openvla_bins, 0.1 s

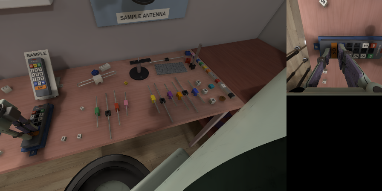R -434 138 451, 0 62 78, -28 -75 60, 21. Base. Camera 495, 0 -63 -78

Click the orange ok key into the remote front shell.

128 127 127 128 128 128 43 128 128 128
